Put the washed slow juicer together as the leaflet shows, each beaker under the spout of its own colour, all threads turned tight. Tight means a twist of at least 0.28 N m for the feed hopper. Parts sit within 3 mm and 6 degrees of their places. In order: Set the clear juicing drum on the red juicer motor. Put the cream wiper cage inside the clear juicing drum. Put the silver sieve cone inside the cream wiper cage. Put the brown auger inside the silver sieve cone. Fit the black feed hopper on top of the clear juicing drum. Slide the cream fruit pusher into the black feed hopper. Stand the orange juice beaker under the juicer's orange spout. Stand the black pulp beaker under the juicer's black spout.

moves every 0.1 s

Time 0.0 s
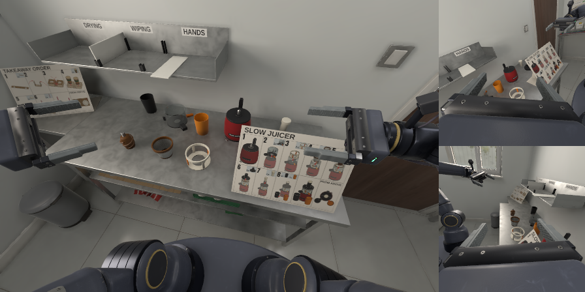C549 R551563317409516537534481592110e574536226 L426559318579517559551536422110e426544220 E506548

hold
B505499495
B518496483
B532493470
B539491463
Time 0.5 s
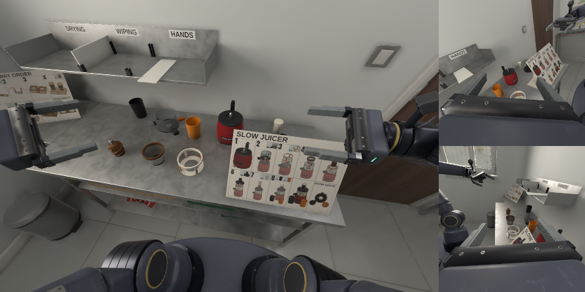C548 R551563318409516537534481592110e574536226 L426559318579517559551536422110e426544218 E506548

B538491463
B527494474
hold
hold
L498499495
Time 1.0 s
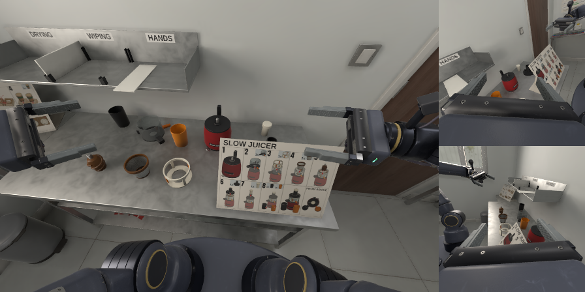C549 R551562317409516537534480592110e574536226 L426559318579517559551536422110e426544220 E506548

hold
hold
hold
hold
hold
L500499500
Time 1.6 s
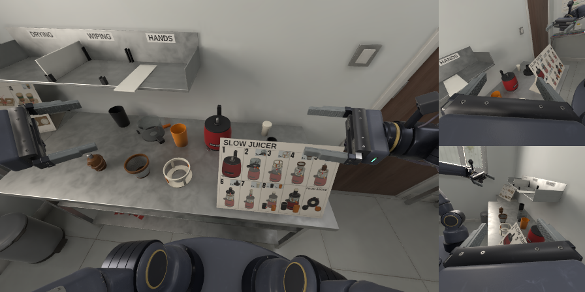C549 R551563317409516537534481592110e574536226 L426559318579517559551536422110e426544220 E506548

L499498503501499500500
L498497509502496501500
L496495514503494502500e505497504
L494492519505492503500e507495506
L491490525506489504500e507494507
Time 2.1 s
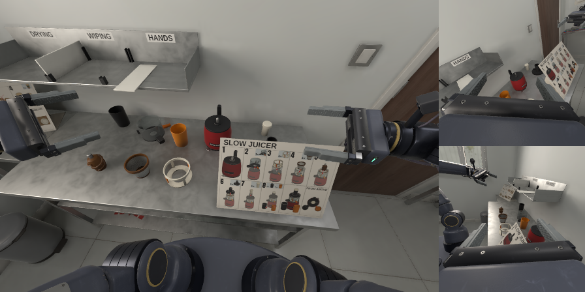C549 R551563317409516537534481592110e574536226 L424556326571516568557543430110e427542222 E506548

L488488529506487504500e507493508
L484487532507485504500e508493510
L480486535508482505500e509493511
L477486537508480505500e509493512
L472486538508479505500e509492515
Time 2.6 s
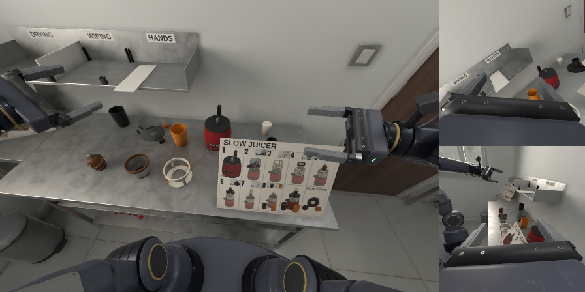C549 R551563317409516537534481592110e574536226 L413549345545511589571556458110e432538228 E506548

L467488537507477505500e508492517
L462489537505475505500e507493518
L459493533504474505500e506494519
L454498529502473504500e504494520
L451504523500472503500e502495520
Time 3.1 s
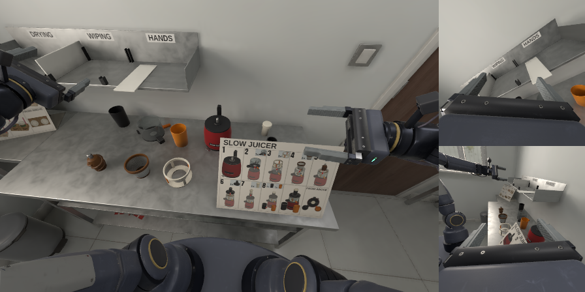C549 R551563317409516537534481592110e574536226 L391546363498506600576565498110e435534239 E506548

L448510517498471502500e500496520
L448518510495471500500e498497520
L448525504493471498500e495498521
L450533499491472496500e491500522
L453542494489473493500e487502523
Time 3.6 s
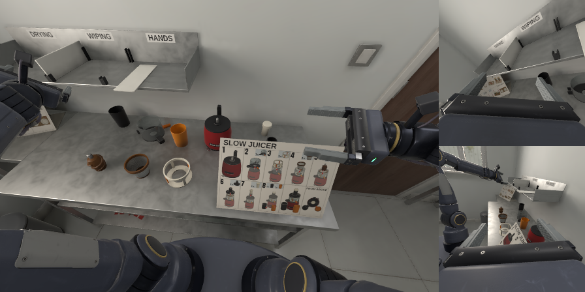C549 R551563317409516537534481592110e574536226 L363560367448520583571565529110e433533251 E506548

L458549490488475489500e482504522
L465556488488476484500e476507522
L472562488489477480500e470511521
L479566487491479476500e465515519
L487566486493481474500e462518515
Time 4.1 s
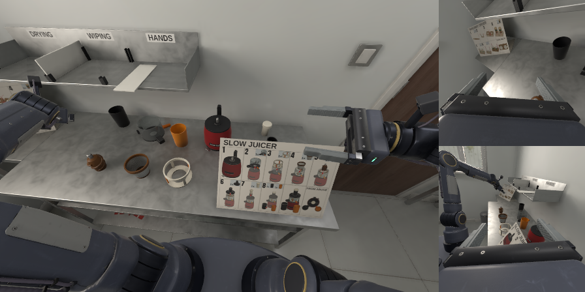C549 R551563317409516537534481592110e574536226 L347593361434556550575546548110e418538262 E506548

L494560486494483474500e462520511
L499553486496484474500e464522507
L503546486497486475500e468522503
L505538487498488478500e472521500
L507530488498489480500e475519498
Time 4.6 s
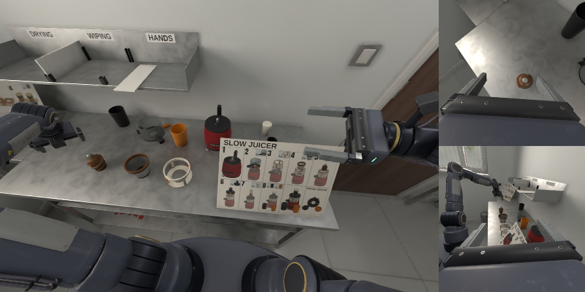C549 R551563317409516537534481592110e575536226 L347619354457585530573514566110e400549265 E506548

L507523488498491483500e479517497
L506517490499494487500e485514496
L506513492500495489500e488512496
L504507495500496492500e491509498
L502503497500498496500
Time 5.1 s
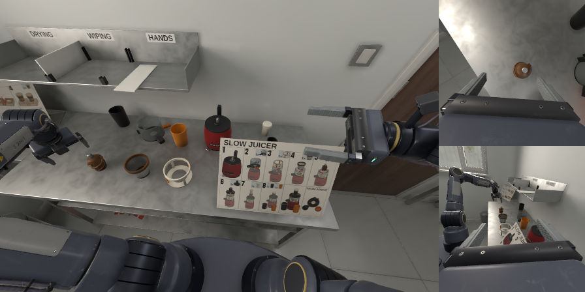C549 R551563317409516537534481592110e575536226 L350627350473593525567500574110e392557264 E506548

hold
hold
L501499499
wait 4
L501498498
hold
hold
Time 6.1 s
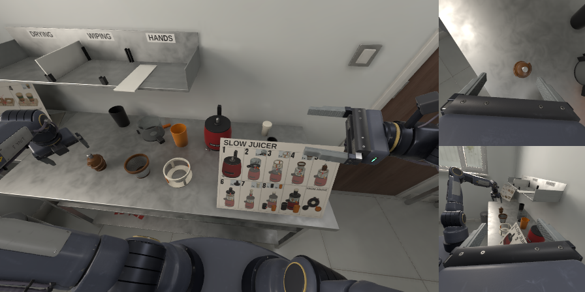C549 R551563317409516537534481592110e575536226 L350627350473593525567500574110e392557263 E506548

hold
L509501509501501501460
L519504518503502503460
L529506526504502505460
L536507530505503506500
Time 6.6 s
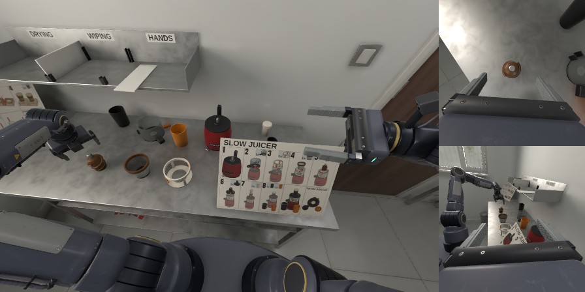C549 R551563317409516537534481592110e575536226 L359629359469591529569500572100e393556267 E506548

L543508529506504506460
L546508525507503506460
L545506525507503506466e506499516
L543504528507504506500e502504521
L540504535507504506500e500510528
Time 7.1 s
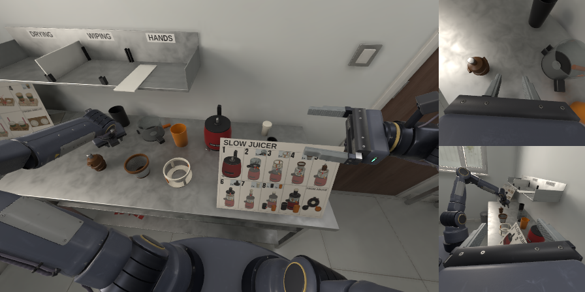C549 R551563317409516537534481592110e575536226 L383633374461582542574500567044e396555276 E506548

L535504539507503506500
L532504542506503505500
L531503543507504505500
L530503544507504506500
L529503544507503506500
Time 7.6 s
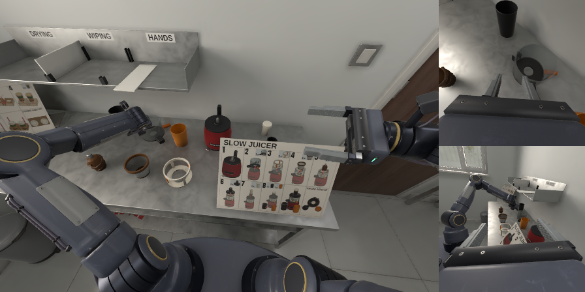C549 R551563317409516537534481592110e574536226 L401636399456572554578500562044e398565297 E506548

L529503544507503505500e511524539
L529503543507503505500e513525538
L529504542505502504500
L527504539503502502500
L521503529
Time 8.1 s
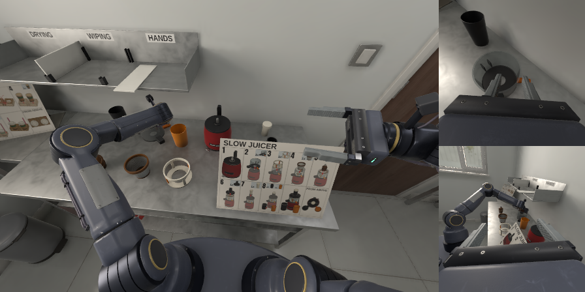C549 R551563317409516537534481592110e574536225 L416639421454564562581500559044e407578317 E506548

L515502521
L507501511
hold
hold
L500499499
hold
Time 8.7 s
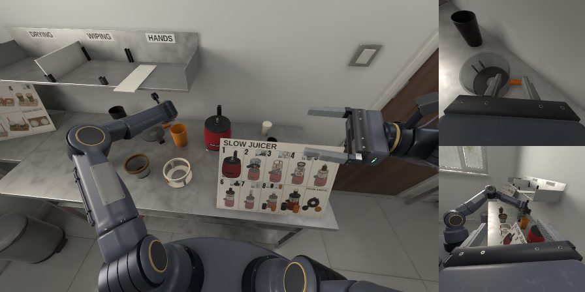C549 R551563317409516537534481592110e574536225 L419639426455564562581500559044e411581322 E506548

L497501501498500498500
L494503503495500496500
L493508506493500495500
L494513508493500494500
L494516509493500494500
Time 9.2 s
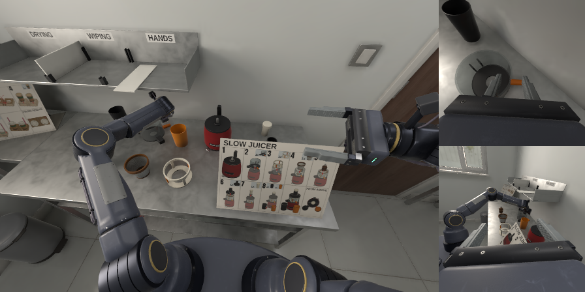C549 R551563317409516537534481592110e574536225 L416643429460573556581500559044e412586324 E506548

L493515509494500495500
L494513508495500496500
L495509505496500497500
L498504502
hold
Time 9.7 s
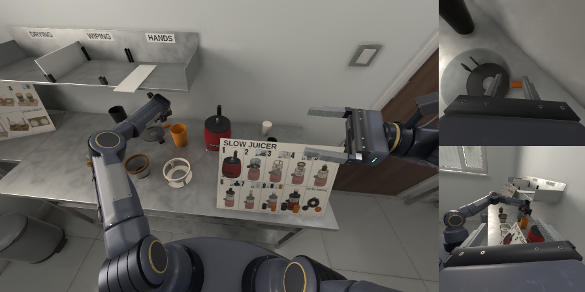C549 R551563317409516537534481592110e574536225 L413650433465580549581499559044e414593328 E506548

L500499499500500500500
hold
hold
L500498499500500500460
L500498499500500500460
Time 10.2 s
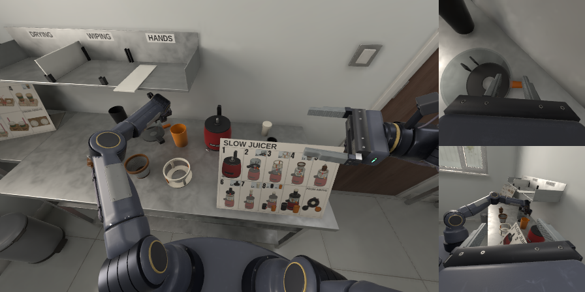C549 R551563317409516537534481592110e574536225 L413650433465580549581500559044e414594329 E506548

L500499499500500500460
L500499499
L500499499500500500465
hold
hold
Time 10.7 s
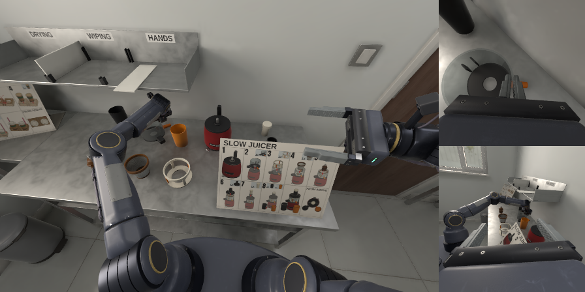C549 R551563317409516537534481592110e574536225 L413650433465580548581500559006e415594329 E506548

hold
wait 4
L498492497501501500500
L494486494501502500500
L485487485500505501500
L477492476499509501500
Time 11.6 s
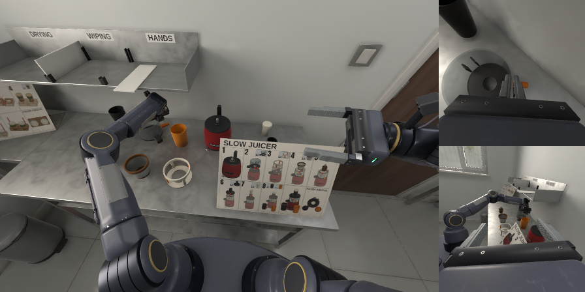C549 R551563317409516537534481592110e574536225 L410646430467580551583499556006e410590325 E506548

L471493469499511500500
L470492465500512500500
L472491461500512500500
L474489458499513500500e469486454
L479485456499513501500e474485452
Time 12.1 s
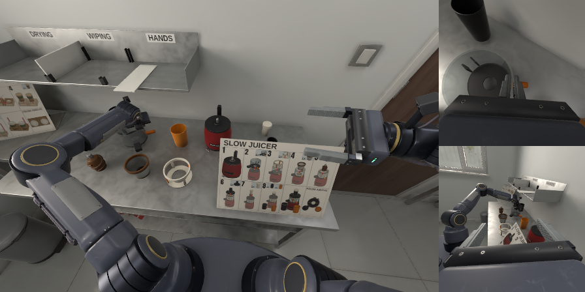C549 R551563317409516537534481592110e575536225 L395642410479580557594499535006e390581302 E506548

L485482455499513501500
L494478454500514500500
L503476455500513500500
L514473458499513501500
L524470463499514501500
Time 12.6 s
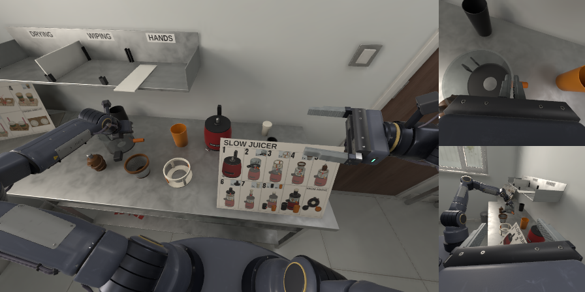C549 R551563317408516537534481592110e575536226 L394631386493580560599500511006e384569276 E506548

L533470469500514500500
L540471475500513500500e504489478
L545472482500513500500e504492487
L548474487500514500500
L550475490500514500500
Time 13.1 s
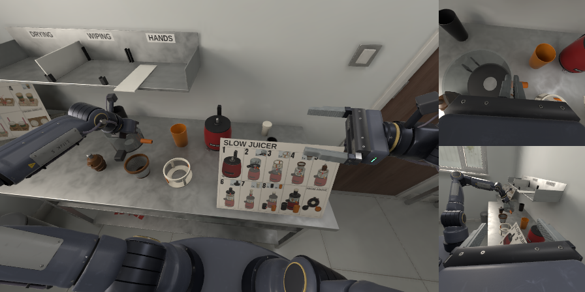C549 R551563317409516537534481592110e575536226 L415616374509580560599500486006e387562265 E506548

L551477494500514500500
L552479497500514500500
L553480500500513500500
L552482502500513500500
L553483504500514501500
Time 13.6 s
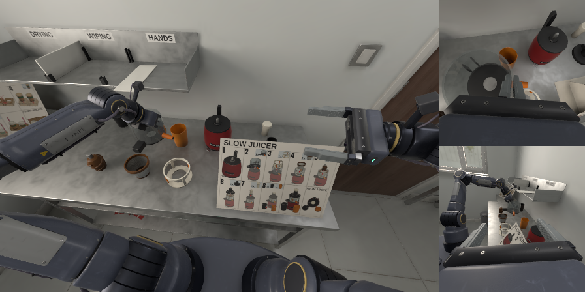C549 R551563317409516537534481592110e575536226 L444606373524580555592500461006e390561273 E506548

L551485505501513501500
L551486507501513500500
L552487509500513500500
L552489511500514500500
L552490513501514500500
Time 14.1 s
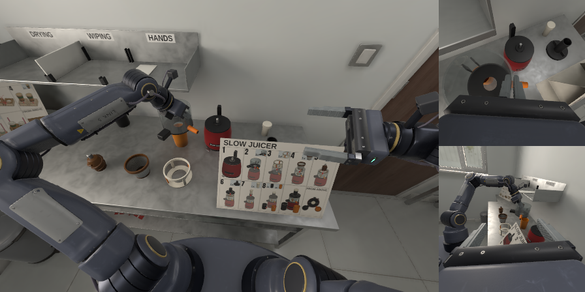C549 R551563317409516537534481592110e574536226 L472600378537581547579500439006e398562294 E506548

L551492514501513500500
L550494515501513500500
L550495517501513500500
L547498518501512500500
L543501519501510500500
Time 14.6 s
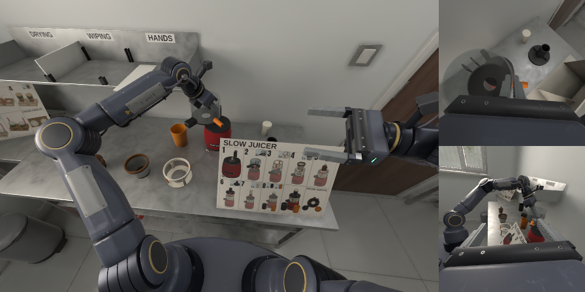C549 R551563317409516537534481592110e574536225 L499598387547580536561500421006e414569316 E506548

L533504517501506500500
L521504512
L509501506
hold
L499498499
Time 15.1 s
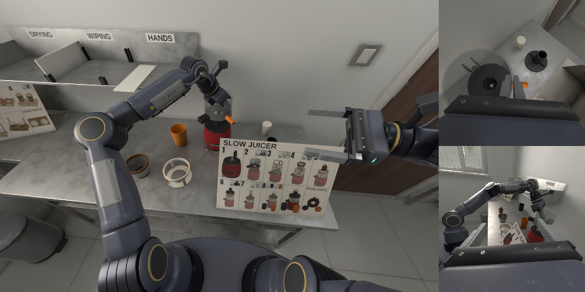C549 R551563317409516537534481592110e574536225 L510600393549580534557500418006e424573324 E506548

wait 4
L498498499
hold
hold
hold
L499500499
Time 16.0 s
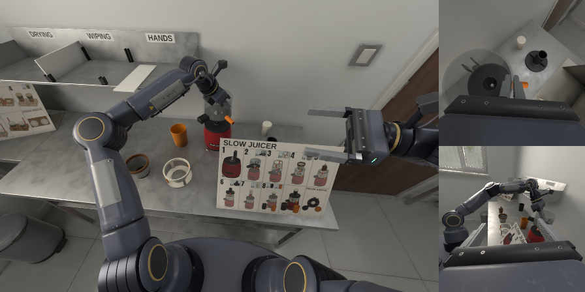C549 R551563317409516537534481592110e574536225 L510600393549580534557500418006e424573324 E506548

L498502499
L498503499
L499503499
L499504499
L499504499
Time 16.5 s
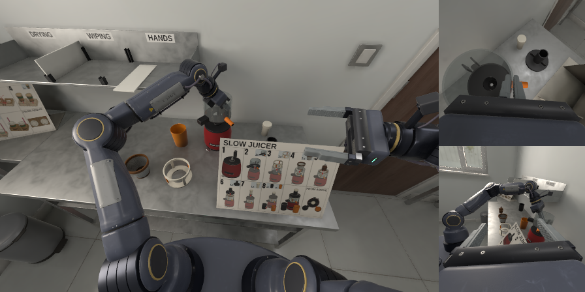C549 R551563317409516537534481592110e574536225 L509602393549580534557500418006e423574324 E506548

L499504499
L499504499
L500504499
L500503499
L499503498
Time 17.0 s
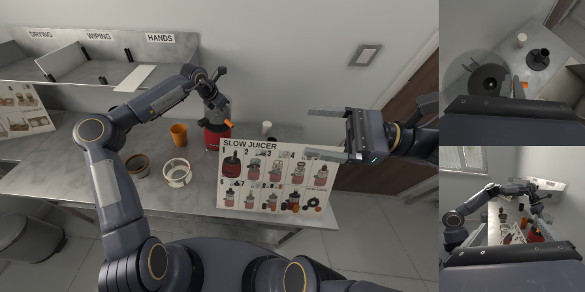C549 R551563317409516537534481592110e574536225 L509605393549580534557500418006e422575324 E506548

L499504498
L500504499
L500504499
L499504499
L499504499
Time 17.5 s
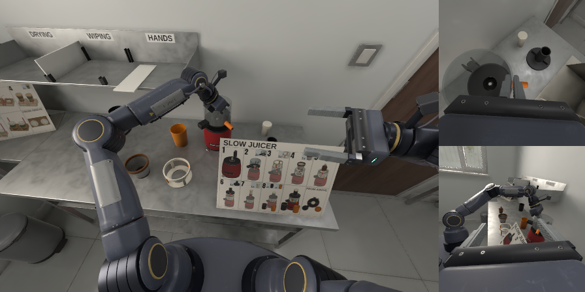C549 R551563317409516537534481592110e574536225 L509608393549580534557500418006e421576324 E506548

L499504499
L499503499
L499504499
L500504499
L500503499
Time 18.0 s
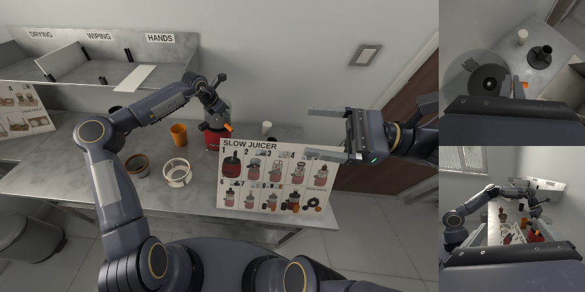C549 R551563317409516537534481592110e574536225 L509611393549580534557500418006e420577324 E506548

L500503499
L499504499
L499504499
L499503499
L500503499
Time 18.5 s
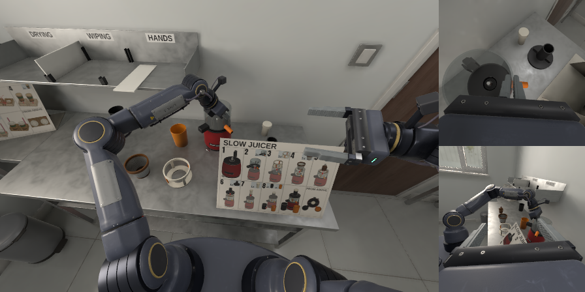C549 R551563317409516537534481592110e574536225 L509614393549580534557500418006e420578325 E506548

L500504499
L500504499
L499502499
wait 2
L499499499
hold
L500499499501500500500
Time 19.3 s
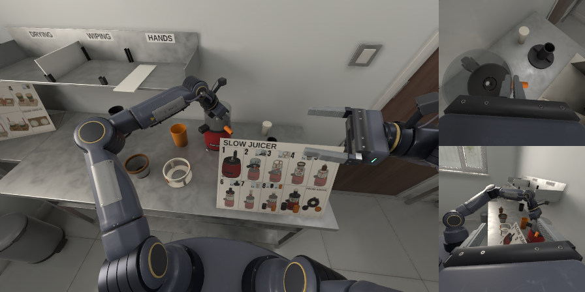C549 R551563317409516537534481592110e574536225 L509615393549580534557501418006e420578325 E506548

hold
L499498499
L499498499500500500500
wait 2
L500499499500500500530
hold
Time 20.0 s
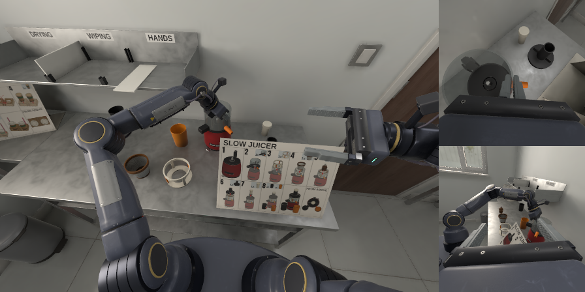C549 R551563317409516537534481592110e574536225 L509615393549580534557500418006e420578325 E506548

hold
hold
hold
hold
L498498498
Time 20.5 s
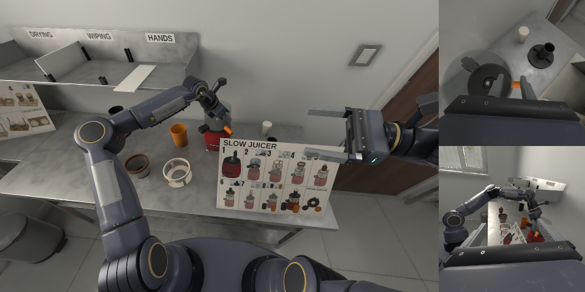C549 R551563317409516537534481592110e574536225 L509615393549580534557500418036e420578325 E506548

L493491495
L488483491500499500500
L482477486499497501500
L478477482498494502500
L473485475497489503500
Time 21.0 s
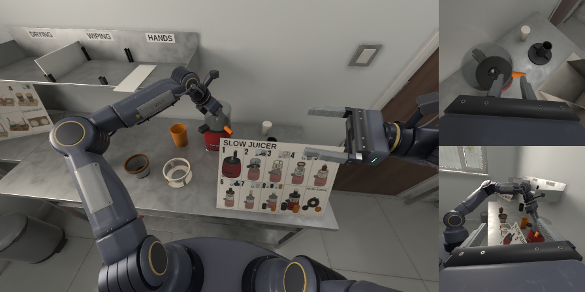C549 R551563317408516537534481592110e574536225 L500605386545582536563500422036e415571318 E506548

L470499469496486505500
L471513469495484505500
L475525472494484505500
L479534477494484505500
L482539481494484504500
